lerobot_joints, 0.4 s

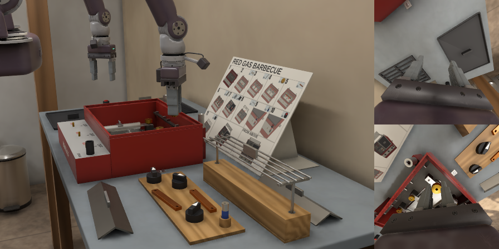R joints -5 41 34 78 -1 28 -139, 482 -155 158, 0 -1 -100, -58 -82 1, 24. L joints 30 35 32 90 0 24 21, 399 381 178, -1 -1 -100, -77 64 0, 64. Torso joints 853. Base. Camera 67 -1244 439, 37 89 -27, 92 -39 -2
{"right_j1.pos": -4.7, "right_j2.pos": 40.6, "right_j3.pos": 33.7, "right_j4.pos": 77.9, "right_j5.pos": -0.6, "right_j6.pos": 28.0, "right_j7.pos": -139.5, "right_grip.pos": 25, "left_j1.pos": 29.6, "left_j2.pos": 34.6, "left_j3.pos": 32.2, "left_j4.pos": 89.7, "left_j5.pos": 0.2, "left_j6.pos": 23.9, "left_j7.pos": 20.8, "left_grip.pos": 68, "t1.pos": 852.5, "forward.pos": 0.0, "left.pos": 0.0, "turn_left.pos": 0.0}

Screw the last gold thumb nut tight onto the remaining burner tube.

{"right_j1.pos": -9.6, "right_j2.pos": 50.1, "right_j3.pos": 33.5, "right_j4.pos": 71.3, "right_j5.pos": -0.1, "right_j6.pos": 25.1, "right_j7.pos": -160.5, "right_grip.pos": 1, "left_j1.pos": 29.6, "left_j2.pos": 34.6, "left_j3.pos": 32.2, "left_j4.pos": 89.7, "left_j5.pos": 0.2, "left_j6.pos": 23.9, "left_j7.pos": 20.7, "left_grip.pos": 68, "t1.pos": 852.6, "forward.pos": 0.2, "left.pos": -0.1, "turn_left.pos": 0.0}
